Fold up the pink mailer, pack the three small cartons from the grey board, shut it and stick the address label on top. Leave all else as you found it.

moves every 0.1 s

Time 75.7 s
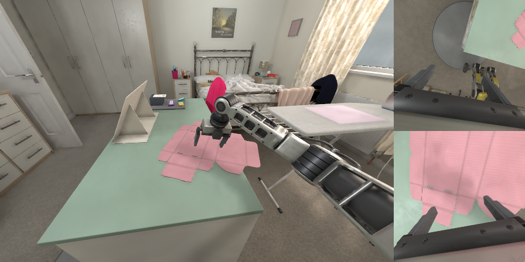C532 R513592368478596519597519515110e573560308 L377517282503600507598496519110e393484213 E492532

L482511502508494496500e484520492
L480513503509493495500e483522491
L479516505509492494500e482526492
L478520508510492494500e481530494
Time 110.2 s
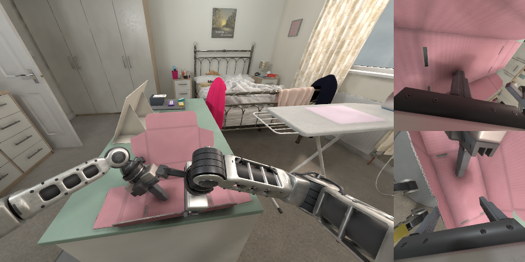C532 R493599313476592530493468594091e572577300 L473613319559580489580442511000e396569268 E492532

R499497508
hold
hold
R499500507501499500469
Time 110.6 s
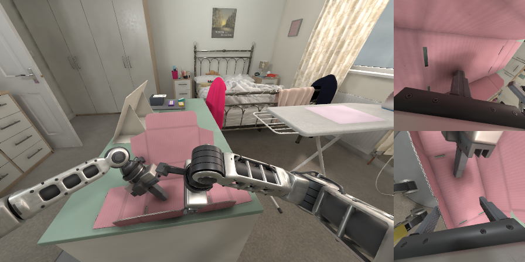C532 R492598314476592530493468594091e572576300 L473613319559580490580442511000e396569268 E492532

R497502511501498500460
R497507513501498500463
R497510511501499500478
R498513510
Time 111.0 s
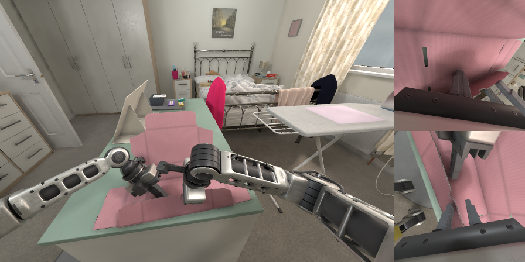C532 R491601318475592530491467594030e572576300 L473613319559580489580442511000e396569268 E492532

R498514509
R498515508
R499515507
R499517507
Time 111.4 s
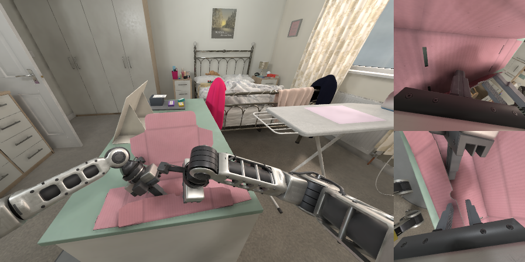C532 R490604321475592530490467594030e572577300 L473614319559580490581442511000e396569269 E492532

R499519507
R499518506
R499514504
R500505498
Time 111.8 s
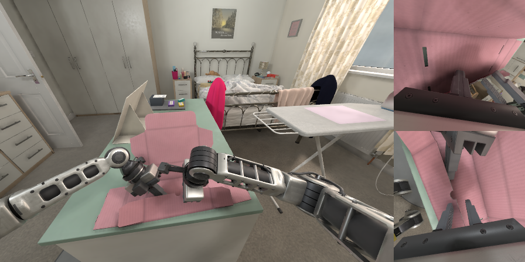C532 R490605322475592530490467594029e572577300 L473613319559580490580442511000e396569269 E492532

R502494490
R503485481
R504479476
R504475474e497492506
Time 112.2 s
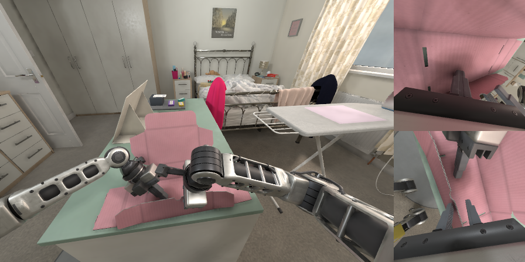C532 R492598313475592530491467594030e572576300 L473613319559580489580442511000e396569268 E492532

R504473476e497483511
R502482485e498485510
R501494494500500500500
hold
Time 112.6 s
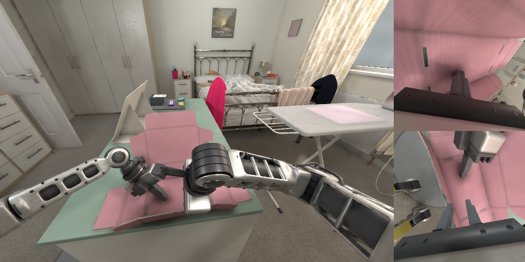C532 R493592308475592531491466594030e571571304 L473613319559580489580442511000e396569268 E492532

hold
hold
hold
R506501499496506502470e507496500 L500502495
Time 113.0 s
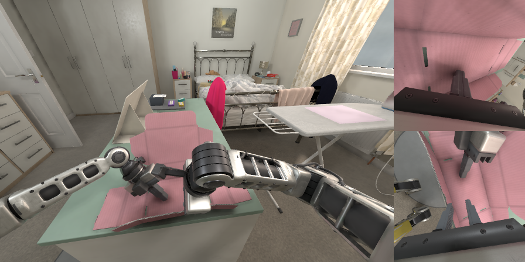C532 R493592307475592530492467594030e571571303 L473613319559580489580442511000e396569268 E492532

R512502497492513503500e515493500 L500497496499500502500
R515501496490515504500e518491499 L498496500503496503500
R515501495490515504500e520491498 L496496505507492504500
R515501496490515504500e519497495 L494497508510489505500
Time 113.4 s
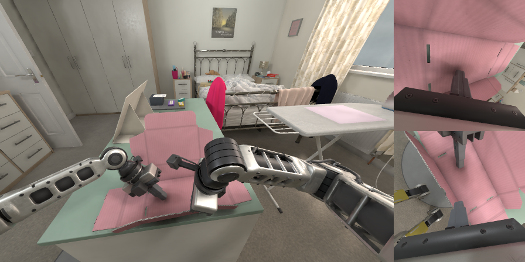C532 R500593306475594522515481597000e578568303 L472612319556583499582445514000e394568267 E492532

R515502496490515504500e517503492 L494499508510490505500
R514502495489515504500 L497508504507494503500
R514502495490515504500 L499516501
R514502496490515504500 L500514500
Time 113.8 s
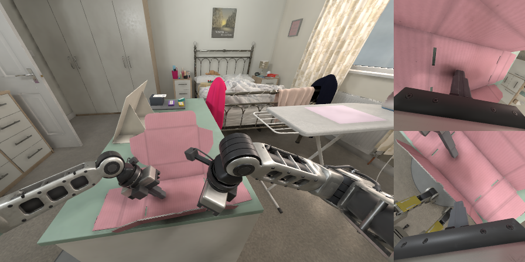C532 R506593304473595514537497593000e585570300 L471613321553584511583446515000e391567264 E492532

R514502497490515504500
R514502497490515504500
R514502497490515504500
R514501497489515504500
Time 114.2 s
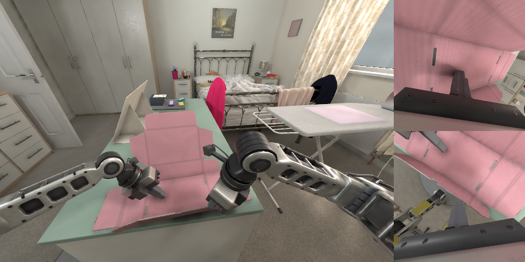C532 R512593302470595506557513581000e593571294 L471613321553584511583446515000e391568264 E492532

R514501497489515504500
R514501497490515504500
R514502497490514504500
R513501497490514504500
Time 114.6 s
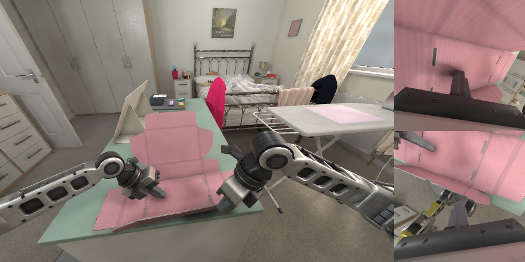C532 R518594301464593498571528564000e601571288 L471613321553584511583446515000e391568264 E492532

R513501497490515504500
R513501497490515504500
R513501498490515504500
R513501498490515504500
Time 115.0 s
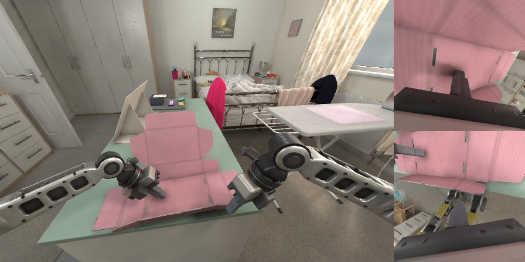C532 R524594299458590494581541541000e609569280 L471613321553584511583446515000e391568264 E492532

R514501497490515504500
R514501497490515504500
R512505499490514504500
R504522504494509502500
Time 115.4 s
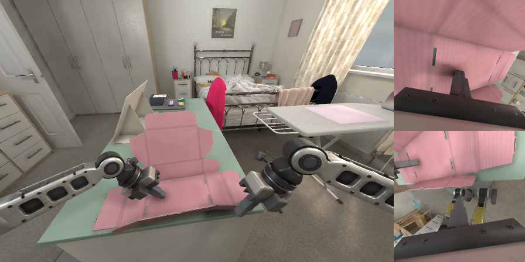C532 R529596298451587491585550517000e618564271 L471613321553584511583446515000e391568264 E492532

R496539509
R491536514
R492523518
R498510524500500500500
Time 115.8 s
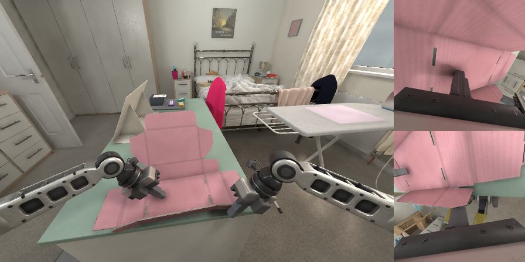C532 R526608304451587491585550516000e614571271 L471613321553584511583446515000e391568264 E492532

R502504529
R499500531500500499500
R492500529500500497500
R484499526502500491500
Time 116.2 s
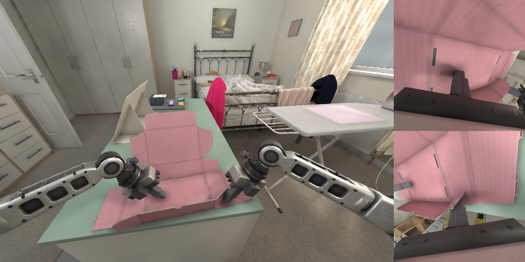C532 R524609316454588491587547517000e608574278 L471613321553584511583446515000e391568264 E492532

R478498522503500485500
R473496515504500482500
R470496507504500482500
R469497498503500486500
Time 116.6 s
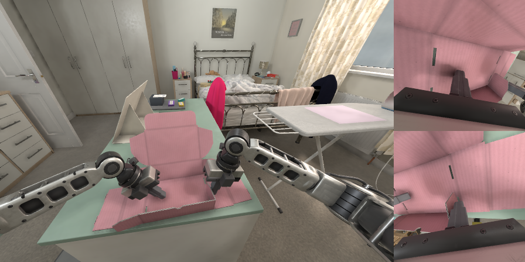C532 R513607321478597495596523519000e590575294 L471613321553584511583446515000e391568264 E492532

R471498491502500491500
R476500483
R483501482e490498505
R501501499e507489504
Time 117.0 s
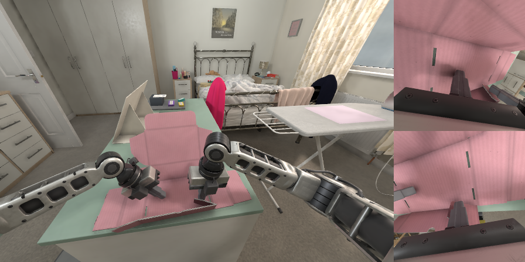C532 R504607315483599497597517519000e579575299 L471614321553584511583446515000e391568264 E492532

R519500519e518487500
R527502520e523492494
R525503511
R524504505
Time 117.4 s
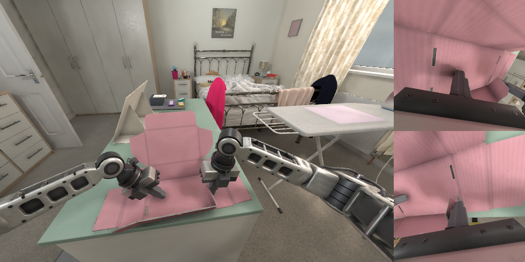C532 R514607321483598497597518519000e588572297 L471614321553584511583446515000e391568264 E492532

R522503505
R513502503
R504501501
R500500501
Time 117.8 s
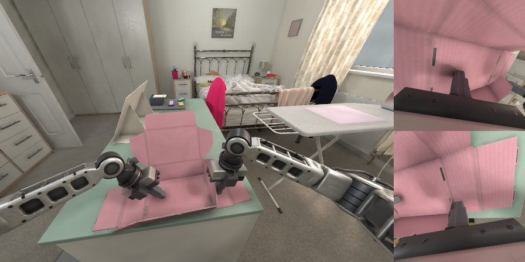C532 R519608322483598497597518519000e593571295 L471614321553584511583446515000e391568264 E492532

hold
hold
R500501501
R500502502
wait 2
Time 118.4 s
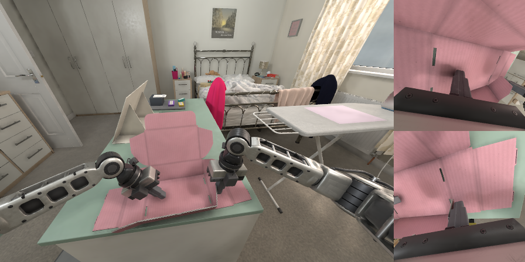C532 R519608322483598497597518519000e592571295 L471614321553584511583446515000e391568264 E492532

hold
R503499513499501506500
R507497526497501513500
R510495533497500516500
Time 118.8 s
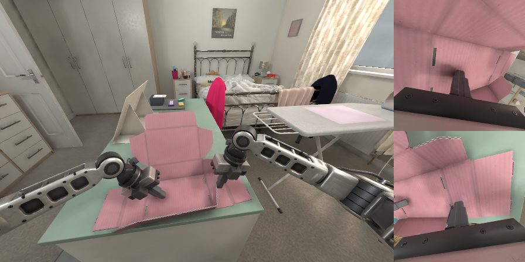C532 R521607329471596494594530518000e595570293 L471614321553584511583446515000e391568264 E492532

R510495532497500517500
R510495532497500516500
R509495532497500516500
R509494531497500516500
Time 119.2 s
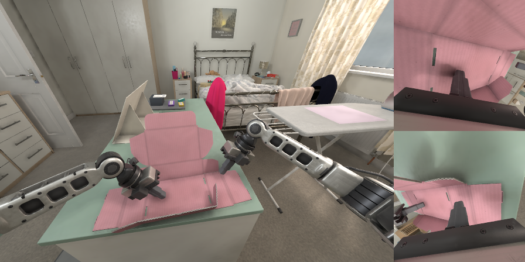C532 R525604342449585490584552516000e597570292 L471614321553584511583446515000e391568264 E492532

R509494531497500516500
R510494531497500516500
R507496531498500515500
R495505532499500509500
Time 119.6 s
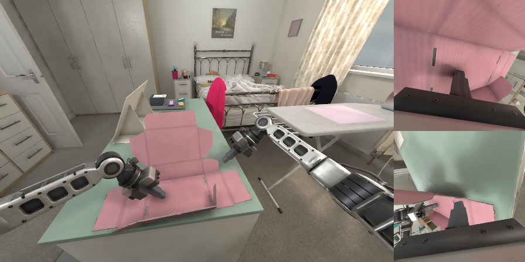C532 R528602355431571487570570514000e592571295 L471614321553584511583446515000e391568264 E492532

R481515529
R469518513
R466517496500501499500
R483512484501502499500
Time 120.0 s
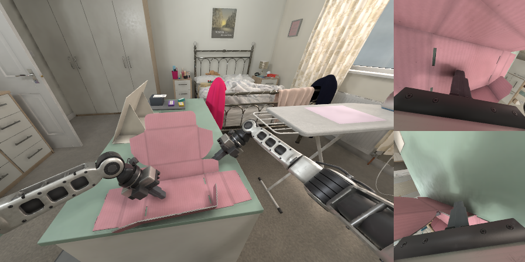C532 R516609358430570486569571513000e582572300 L471614321553584511583446515000e391568264 E492532

R503505479503503500500
R509502475507507499500e538509471
R503501475511510497500
R496500478511508493500
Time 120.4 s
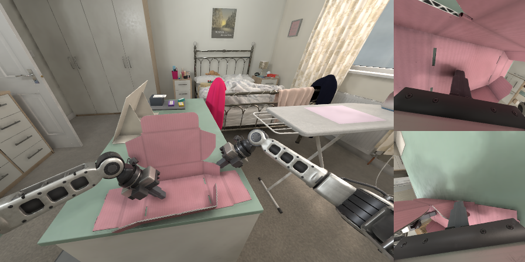C532 R519609348432574503573567514000e595576289 L471614322553584511583446515000e391568264 E492532

R493499484510506490500
R491499488509505489500
R490499489509505489500
R489499491510505488500
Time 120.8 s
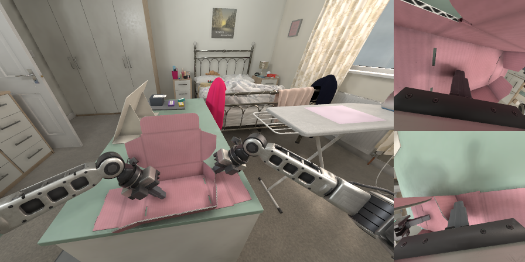C532 R515608343446582520584551516000e599576286 L471614321553584511583446515000e391568264 E492532

R487499493510504488500
R486499494510503488500
R484499494510503489500
R479499497507502490500
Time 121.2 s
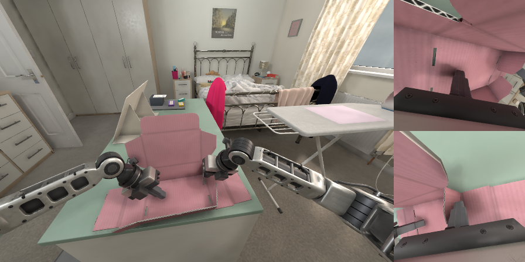C532 R509608340463586535593533518000e594577290 L471614321553584511583446515000e391568264 E492532

R473499501504501491500
R470499507502500494500
R476500510
R501501502
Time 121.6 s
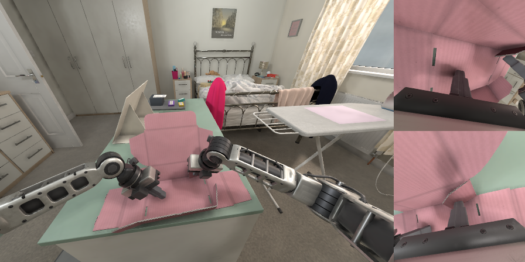C532 R499607342469587538595526519000e581578296 L471614321553584511583446515000e391568264 E492532

R525501492499500500500
R532502494
R527503502
R523504505
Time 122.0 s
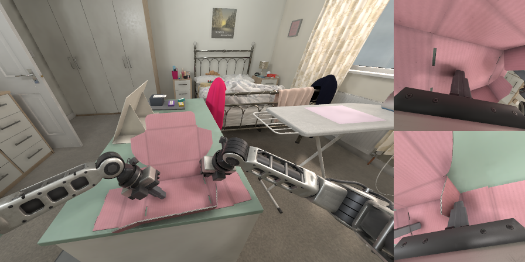C532 R511608340469588537595526518000e591577292 L471614321553584511583446515000e391568264 E492532

R521503505e519492493
R514502504
hold
hold
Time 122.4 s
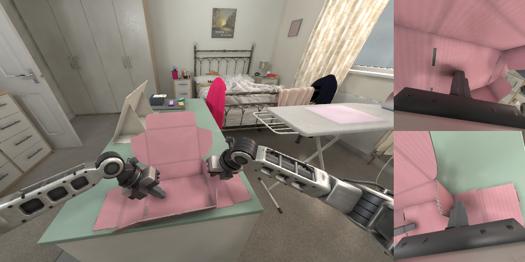C532 R516608341469587537595526518000e596574290 L471613321553584511583446515000e391568264 E492532

hold
hold
R501501500499500499540
R510503498495499496540
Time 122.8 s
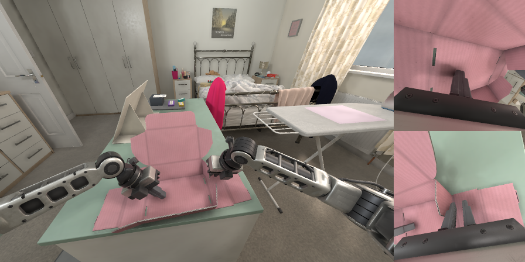C532 R516608341470588536595525518031e596574290 L471613321553584511583446515000e391568264 E492532

R520505495490498493540
R526505493487498491540
R526504492487498490533
R526504493487497490500
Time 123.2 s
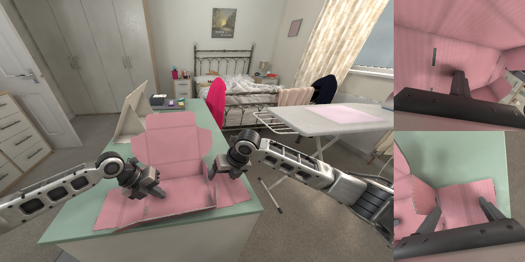C532 R527610338481596519597515518089e598571291 L471613321553584511583446515000e391568264 E492532

R526504493487497490500
R526503493486498490500
R524504493487498491500
R514510496492498495500
